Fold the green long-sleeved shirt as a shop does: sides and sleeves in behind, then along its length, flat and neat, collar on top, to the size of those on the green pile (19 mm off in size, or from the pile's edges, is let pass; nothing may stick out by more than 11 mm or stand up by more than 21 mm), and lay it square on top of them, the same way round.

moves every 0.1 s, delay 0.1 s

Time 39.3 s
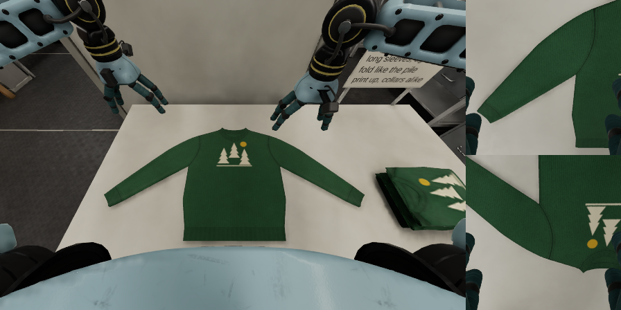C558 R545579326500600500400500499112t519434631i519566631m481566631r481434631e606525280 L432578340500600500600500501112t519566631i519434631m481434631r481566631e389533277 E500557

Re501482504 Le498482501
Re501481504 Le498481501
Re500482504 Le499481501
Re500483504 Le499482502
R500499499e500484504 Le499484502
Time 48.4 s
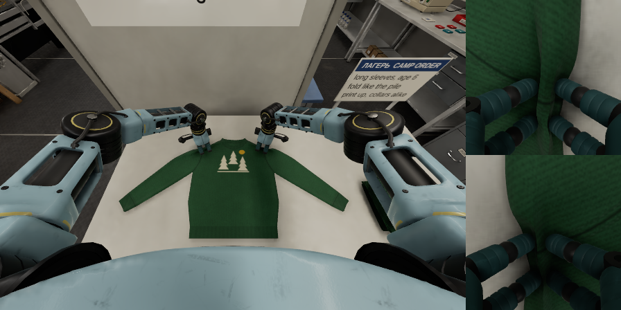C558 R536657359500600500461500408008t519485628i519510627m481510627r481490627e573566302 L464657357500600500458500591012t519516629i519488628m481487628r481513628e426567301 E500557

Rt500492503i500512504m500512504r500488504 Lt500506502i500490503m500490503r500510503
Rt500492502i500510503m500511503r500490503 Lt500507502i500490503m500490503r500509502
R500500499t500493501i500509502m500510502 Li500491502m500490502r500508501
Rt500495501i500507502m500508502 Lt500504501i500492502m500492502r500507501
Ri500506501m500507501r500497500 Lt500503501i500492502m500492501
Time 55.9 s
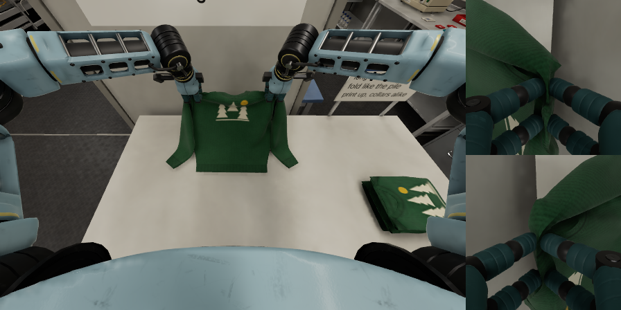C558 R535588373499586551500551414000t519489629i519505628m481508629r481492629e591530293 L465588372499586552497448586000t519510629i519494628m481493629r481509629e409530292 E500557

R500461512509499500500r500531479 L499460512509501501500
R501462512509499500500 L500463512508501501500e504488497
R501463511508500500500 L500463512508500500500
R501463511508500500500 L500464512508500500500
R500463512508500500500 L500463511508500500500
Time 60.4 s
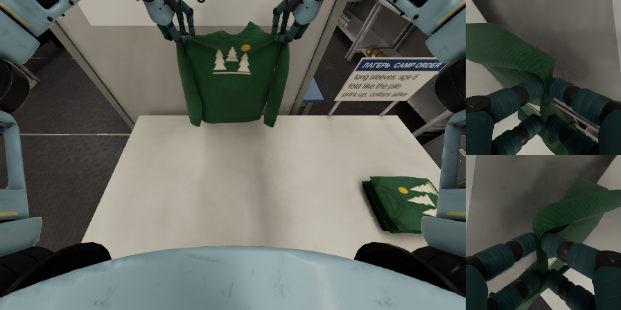C558 R535551390470580552544560433000t519489629i519505628m481508629r481492630e585527295 L463551389528580553541440568000t519510629i519494628m481493629r481509629e414527294 E500557

hold
hold
hold
hold
hold
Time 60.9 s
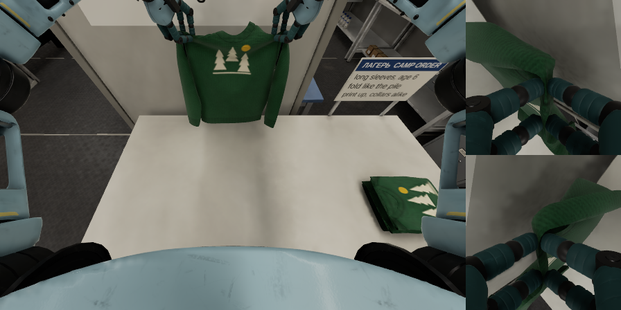C558 R535551390469580551545560433000t519489629i519505628m481508629r481492630e585527295 L463551389528580553542440568000t519510629i519494628m481493629r481509629e414527294 E500557

hold
hold
hold
hold
hold
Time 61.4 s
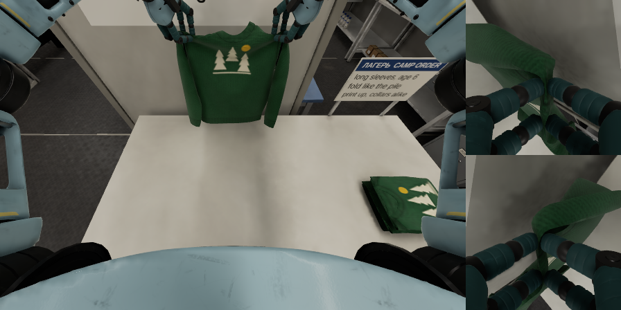C558 R535551390469580551545560433000t519489629i519505628m481508629r481492630e585527295 L463551389528580553542440568000t519510629i519494628m481493629r481509629e414527294 E500557

hold
hold
R500503495500501500500 L500503494
R500507491499502499500 L500507491499499501500
R500513486498503499500 L501513486498498501500e492499496
R500517482498503499500 L500517482497497501500
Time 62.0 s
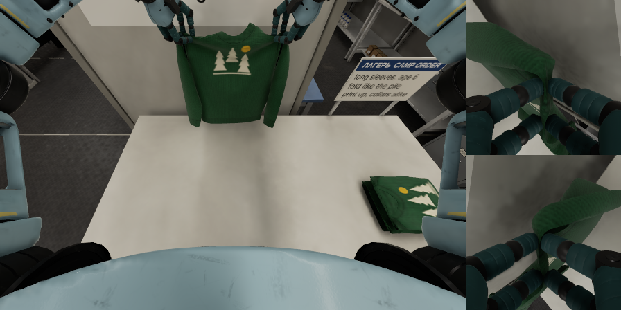C558 R535552390470580552544560433000t519489629i519505628m481508629r481492630e586527295 L464552389528580553542440568000t519510629i519494628m481493629r481509629e413527293 E500557

R501521479497503499500 L500521478497497502500
R501523476497503498500 L500523476497496502500
R500525474497503498500 L500525474497496502500
R500526474497503498500 L500526474497497502500
R500527473497503498500 L500527472497497502500i500529480
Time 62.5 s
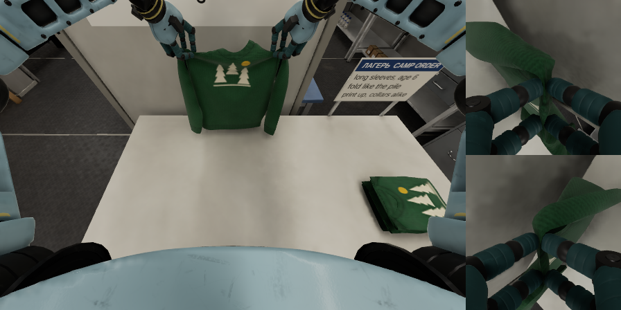C558 R535560383474582550542557429000t519489629i519505628m481508629r481492630e593528292 L464560381524582551539443572000t519510629i519494628m481493629r481509629e407528290 E500557

R500528471497503498500e514502491 L501528471497498502500
R500529469497502498500 L501530469497498502500
R500531466497502498500 L501531467497498502500
R500534464497502497500 L501534464497498502500
R500536462497502497500 L500535462497498503500
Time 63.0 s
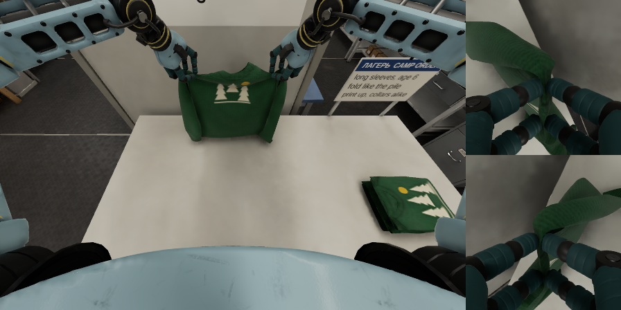C558 R536571372478585549541553426000t519489629i519505628m481508629r481492630e599530288 L464571371520585549538447576000t519510629i519494628m481493629r481509629e401530287 E500557

R500537460497502497500 L500537460497498503500
R500537459497502497500 L500538459497498503500
R500538459497502497500 L501538458497498502500e489506492
R500538459497502498500 L501538459497498502500
R500538459497502498500 L501537459497498502500
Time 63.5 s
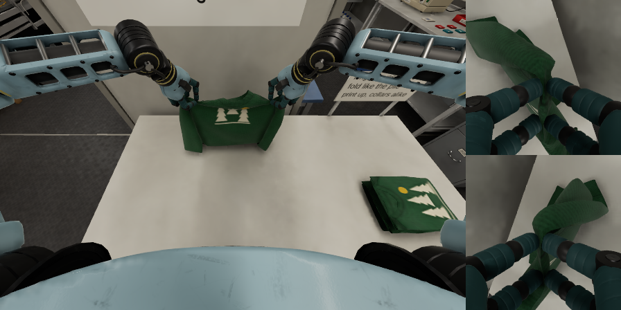C558 R536586357483587546540549423000t519489629i519505628m481508629r481492630e605533284 L464586356516587547538451578000t519510629i519494628m481493629r481508629e395533283 E500557

R500536460497502498500e508507494 L501536460497498503500
R500534462497501497500e506506496 L500534462
R500532464497501498500e504506497 L500532464497499502500
R500530467498501498500 L500530467497499502500
R500527470498501498500 L500527470
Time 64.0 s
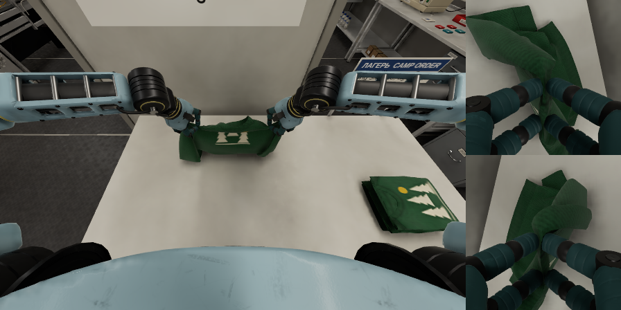C558 R536600342486589544540545420000t519490629i519505628m481508629r481492630e609536281 L464600341512589545537454581000t519510629i519494628m481493629r481508629e392536281 E500557

R501523474 L501523474498499502500
R501519478 L501519478
R500512485499501499500 L500513484
R500507491
hold
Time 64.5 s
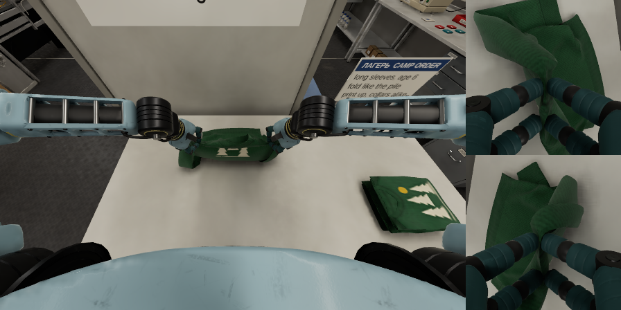C558 R536609333488590543540544419000t519490629i519505628m481508629r481492630e611539281 L465609332510590543537457582000t519510629i519494628m481493629r481508629e391539281 E500557

hold
hold
hold
hold
hold
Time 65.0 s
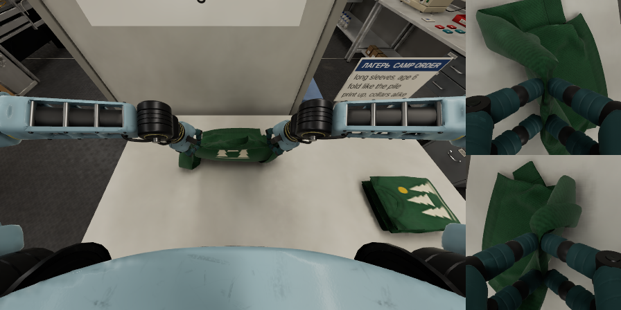C558 R536610332489590542540543419000t519490629i519505628m481508629r481492630e610539281 L465610331509590543537457582000t519510629i519494628m481493629r481508629e391539281 E500557

hold
hold
R500505493499500499500 L500505494499500501500
R500511487497500499500 L500511487497500501500
R500520479495500498500 L501520479495500502500e504503505
R500525474494500498500 L501525473494499502500
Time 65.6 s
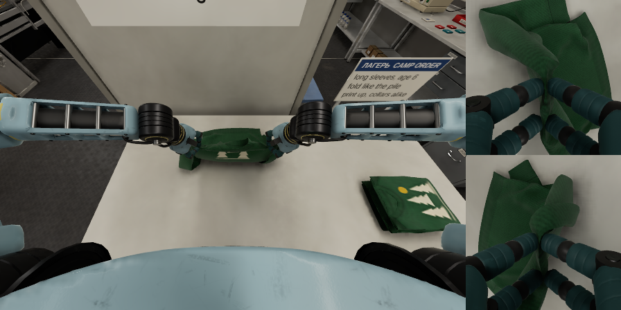C558 R536612330490591541540541418000t519490629i519505628m481508629r481492630e610539281 L465612329509591541537459583000t519510629i519494628m481493629r481508629e391539281 E500557

R500531468493500498500 L501531468493499502500
R500534465492501498500e497509506 L500534465492499503500
R500537462491501497500 L500536462491499503500
R500537462491501497500 L500537462491499503500
R500536462492501497500 L500536463492499502500
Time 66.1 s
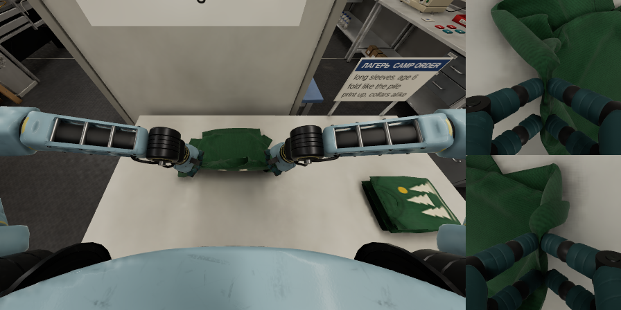C558 R536625318493595532540532414000t519490629i519505628m481508629r481492629e609543283 L465624317505595532537468587000t519510629i519494628m481492629r481508629e392543284 E500557

R500534464492501497500 L500534464492499502500
R500531466493501498500 L501532466493499502500e509516509
R500530468493501498500 L501530468493499502500e509515509
R501529470494501498500 L501529469494499502500
R501528471494501498500 L500528470494499502500
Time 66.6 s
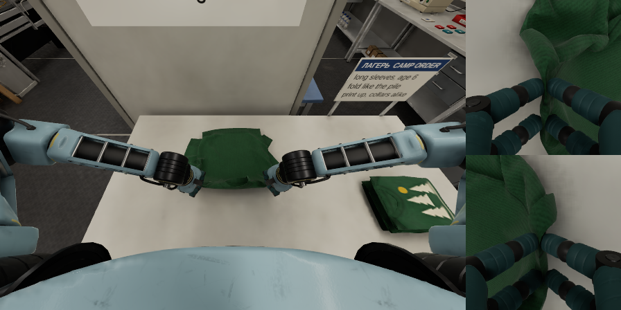C558 R537637305497597522540522411000t519490629i519505628m481508629r481492629e607549286 L465637303502597523537478590000t519510629i519494628m481492629r481508629e395549287 E500557

R501527471495501498500e496523502 L500527471495499502500
R500525472495501498500e497524501 L500525472495499502500
R500522474496501499500e497521500 L500522475495499501500
R500520477496501499500 L500519476496500501500e503519500
R500516479496500499500 L500515479496500500500e497520495
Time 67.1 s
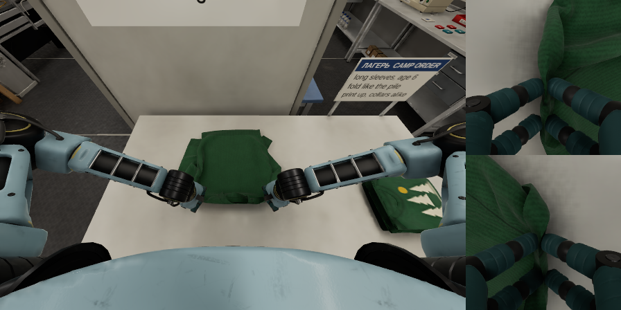C558 R537648294499599516539515409000t519490629i519505628m481508629r481492629e605558287 L465648293500599516536485592000t519510629i519494628m481492629r481508629e399556289 E500557

R500513480 L500513480497500500500
R500510482497500500500 L500511482497500500500
R500508483497500500500 L500509483497500500500
R500507486 L500507486
R500505489 L500505489
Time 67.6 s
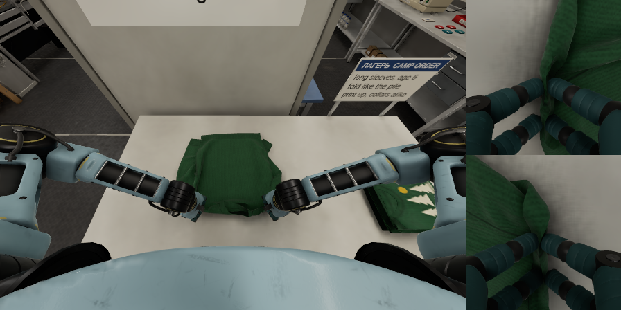C558 R537653287500599511539511409000t519490629i519505628m481508629r481492629e604562287 L466653286500599512536489593000t519510629i519494628m481492629r481508629e399563288 E500557

R500503493499500500500 L500503493499500500500m500530479
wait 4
L500499499
hold
R500500499 L500500499
R500501498499500500500 L500501498499500500500
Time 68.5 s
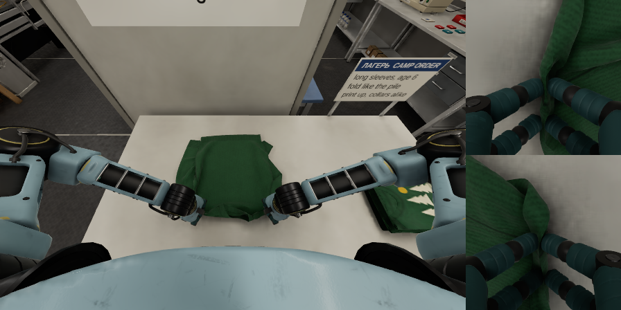C558 R537654285500599510539509408000t519490629i519505628m481508629r481492629e604563287 L466654284500599510536490593000t519510629i519494628m481492629r481508629e399564288 E500557

R500502498498500500500 L500502498498500500500
R500502498497500500500 L500502498497500500500
R500502498497500500500e502503498 L500502498497500500500
R500501497497500500500e502504497 L499502497497500500500
R501501497497500500500t500518491i500476485m500473483r500527482 L499501497497500500500t500482491i500525484m500527483r500474484
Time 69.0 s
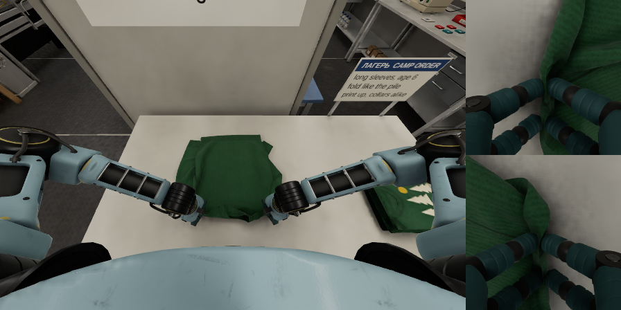C558 R537654284500600507539507408000t519490629i519505628m481508629r481492629e604563287 L466654283500600507536493593000t519510629i519494628m481492629r481508629e399564288 E500557

R501500497497500500500t500516492i500478486m500475485r500525484 L499500497497500500500t500484492i500523486m500524485r500476486
R501500497497500500500t500512495i500484491m500481490r500520489 L499500496497500500500t500486493i500521488m500522487r500478488
R501500496497500500500t500508497i500489495m500486493r500514493 L499500496497500500500t500492497i500512495m500513494r500487494
R501500496i500490496m500487494r500513494 L499500496497500500500t500502501i500497501m500498500r500501500
R501500496498500500500t500503499i500497499m500494497r500506497 L499500496t500506502i500491502m500492502r500507502
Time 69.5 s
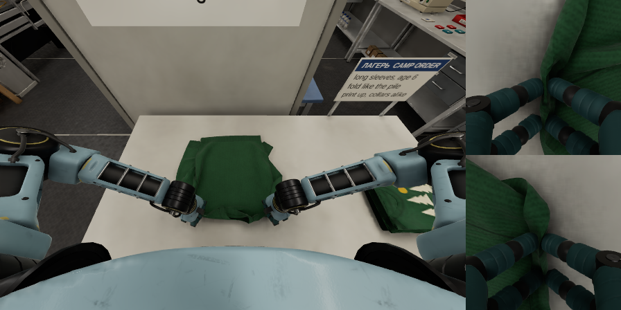C558 R537655283500600503539503408000t519489629i519506628m481508629r481492629e605564286 L465655282500600503536497593001t519510629i519493629m481492629r481509629e398564288 E500557

R501500495498500500500t500495501i500508502m500505501r500494501 L499500496498500500500t500509502i500487502m500488502r500511502
R501500495498500500500t500492502i500513503m500510502r500490502 L499500495498500500500t500509501i500488502m500489501r500512502
R502500495498500500500t500489502i500516503m500513502r500486502 L499500495
R502500495t500493501i500511501r500489501 L498500495r500504500
R502500495t500495500i500507500m500507500r500492500 L498500495499500500500t500503500i500496500m500497500r500503500
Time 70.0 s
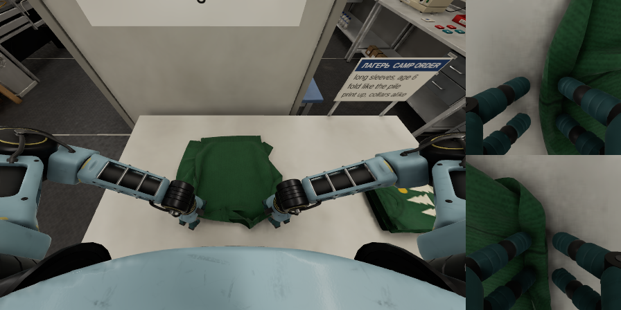C558 R538655282500600501539501408020t519481631i519518631m481517631r481483631e605564286 L465655281500600501536499593024t519520631i519480631m481480631r481520631e398564288 E500557

R501500494 L498500494
R501500494t500497500i500504500m500504500r500497500 L499500493t500504500i500496500m500496500r500504500
R502500493r500498500 L498500493m500497500r500503500
R502500493t500497500i500503500m500503500r500497500e503504496 L498500493t500503500i500497500m500497500r500503500e496504495
R502500494e503503496 L498499494m500498500
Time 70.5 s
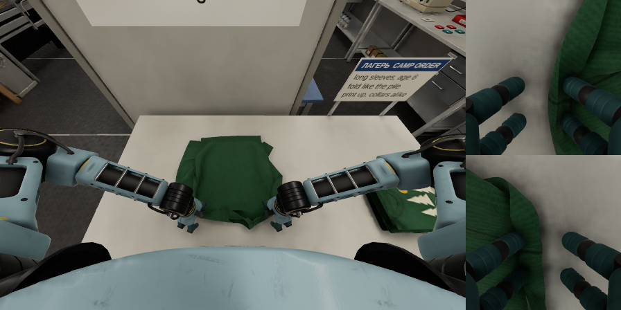C558 R539655280500600500539500408031t519476631i519524631m481524631r481476631e606564285 L464655279500600500536500593032t519524631i519476631m481476631r481524631e397564287 E500557

R501499495e502504496 L499499495
Re502501498
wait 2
R500500499
R500500498 L500500498
R501500496499500500500 L499500496499500500500
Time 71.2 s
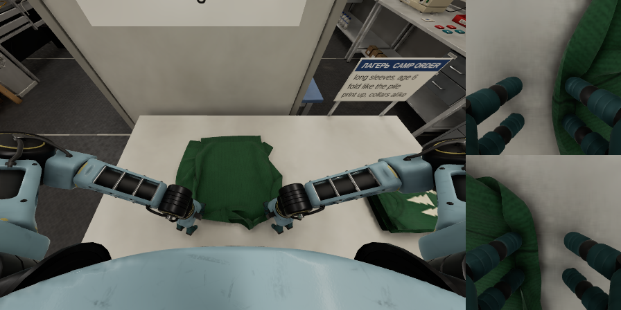C558 R539655279500600500539500408034t519474631i519525631m481525631r481474631e607565284 L464655277500600500536500593035t519526631i519474631m481475631r481525631e396565286 E500557

R502500494497500500500 L498500494498500500500
R503500491496500500500 L497500491496500500500
R504500489496500500500 L496500489496500500500
R504500488495500500500 L496500488495500500500
R504500487495500500500e506504493 L496500487496500500500e493505492
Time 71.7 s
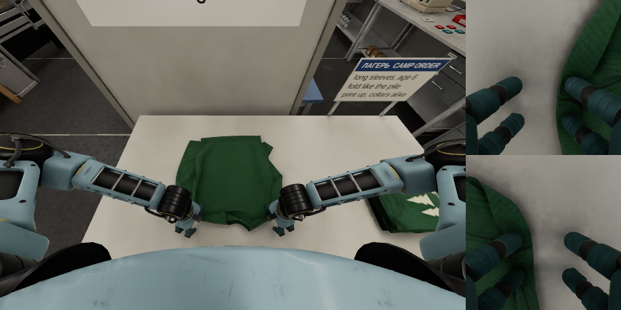C558 R540655276500600496539497408034t519474631i519525631m481525631r481474631e608565283 L463655275500600496536504593035t519526631i519474631m481475631r481525631e396565285 E500557

R504500487495500500500e506506491 L496500487496500500500e492507490
R504500487496500500500e507507490 L496500487496500500500e492508489
R504500487496500500500 L496500487496500500500
R504500487496500500500 L496500487496500500500
R504500487 L497500487496500500500
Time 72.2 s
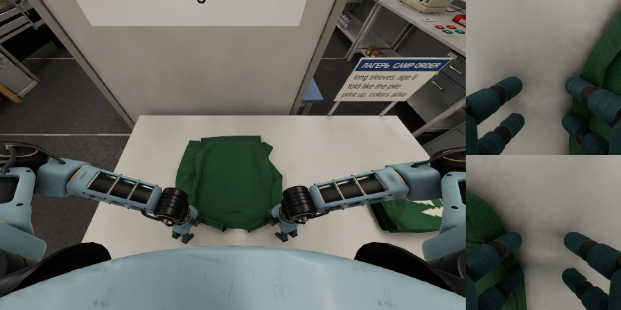C558 R542655271500600490539491408034t519474631i519525631m481525631r481474631e610567280 L461655270500600491536509593035t519526631i519474631m481475631r481525631e393567282 E500557

R504500488497500500500 L497500488496500500500
R503500490 L497500489
R502500492498500500500 L498500492498500500500
hold
hold
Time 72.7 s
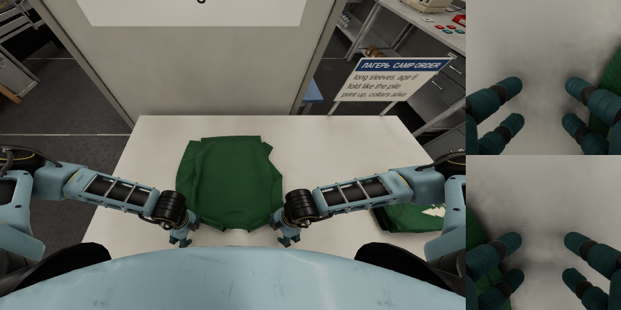C558 R543655268500599487539488409034t519474631i519525631m481525631r481474631e611567278 L460655266500599486536513593035t519526631i519474631m481475631r481525631e392568281 E500557

L500500498
hold
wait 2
R504495500 L496495501
R508490502 L492490503501500500500e488494489
R513484505501500500500e515490483 L487484505502500500500e481492480
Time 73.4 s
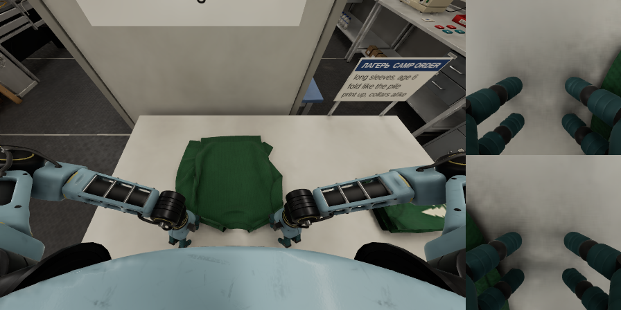C558 R543655267500599486539488409034t519474631i519525631m481525631r481474631e612567278 L460655266500599486536513592035t519526631i519474631m481475631r481525631e392568280 E500557

R516480508502500500500e519489475 L483480507
R518479511503500499500 L481479510502500500500
R515483510 L485483510502500500500
hold
hold
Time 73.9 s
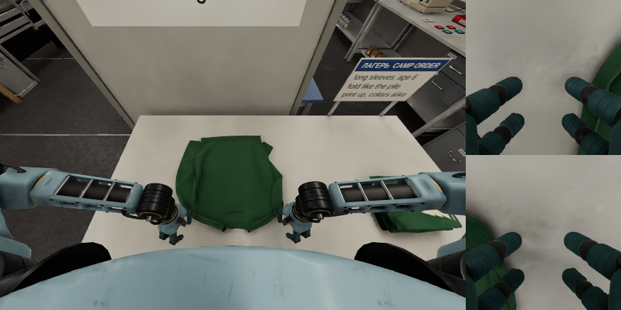C558 R549648271500599489539490408034t519474631i519525631m481525631r481474631e618563270 L454648270501599489536510593035t519526631i519474631m481475631r481525631e384563272 E500557

hold
hold
hold
R501498505 L499498505
R501496512501500500500 L497496512501499500500
R502494523502500500500 L495494522502498500500
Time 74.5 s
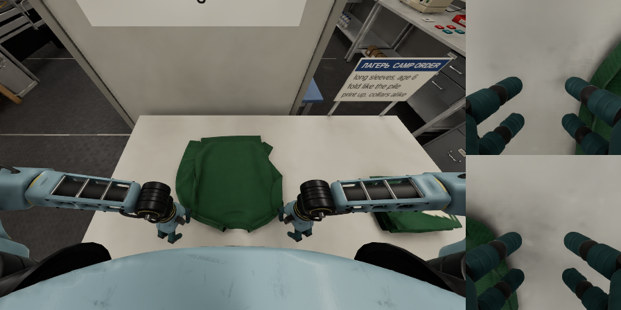C558 R550647272500599489539490408034t519474631i519525631m481525631r481474631e619562269 L453647271500599489536510593035t519526631i519474631m481475631r481525631e383562271 E500557

R502492530503501500500 L493492530503497500500r500501500
R502491537503501500500 L493491537503497501500
R502491542504502500500 L493491541503497501500
R502492545 L494492545503496501500
R501493547504502500500 L495493546504496500500i500499500m500499500
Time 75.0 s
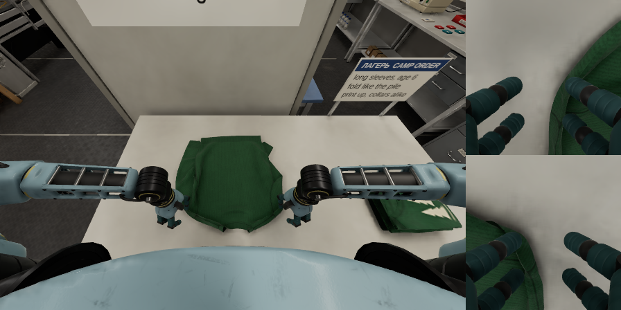C558 R551644283500600492538492408034t519474631i519525631m481525631r481474631e619560271 L451644282500600492533508594035t519526631i519474631m481475631r481526631e383560271 E500557

R500494547503502500500 L497495548504496500500
R499495548503502500500t500501500i500499500m500498500r500502500e489494518 L498496549503495500500t500501500r500501500e509495515
R499496552503503500500i500499500m500499500r500501500e487495520 L499497552503495500500m500499500e512493519
R499497555503503500500e485495522 L499497555503494500500i500499500m500499500e516496521
R498498558503503500500r500501500 L500497559503494500500e517497522
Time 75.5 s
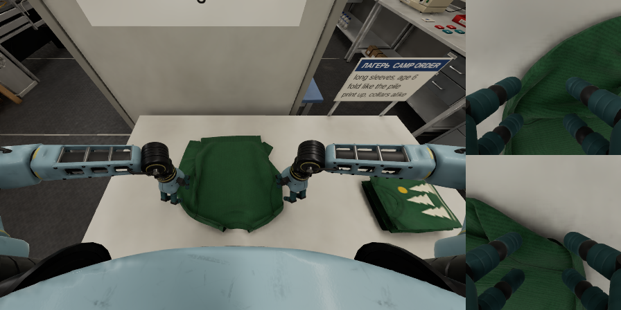C558 R550642302500600495535495407033t519475631i519525631m481524631r481475631e615558276 L449643301500600495527505596036t519526631i519474631m481474631r481526631e385558275 E500557

R498497560503504500500t500501500i500499500m500498500 L500497561503493500500t500501500i500499500m500499500r500501500
R497497560503504500500t500504499i500494499m500493499r500507499 L500497562503493500500
R497497560503504500500t500501500i500500501m500499500r500501500 L499498562503493500500i500499500m500499500
R497498557503504500500i500500501 L499498559503493500500
R497498554i500502500 L499498557502494500500
